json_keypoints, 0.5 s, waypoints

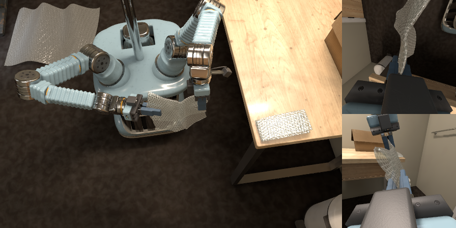R 467 70 882, 34 93 14, 90 -36 25, 9. L 488 224 920, 30 2 -95, -95 9 -30, 9. Camera 950 89 1930, -40 2 -91, 14 99 -4
{"right": {"points": [426.6, -41.8, 866.1, 454.3, 75.2, 878.8, 480.0, 64.8, 886.0]}, "left": {"points": [451.7, 221.1, 1034.9, 473.9, 225.1, 916.2, 501.2, 222.6, 924.7]}}

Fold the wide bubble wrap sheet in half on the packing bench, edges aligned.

{"right": {"points": [427.1, -42.0, 866.5, 456.1, 74.4, 879.6, 478.9, 65.2, 886.0]}, "left": {"points": [469.0, 222.1, 1040.4, 493.2, 229.4, 922.7, 512.1, 224.0, 928.0]}}
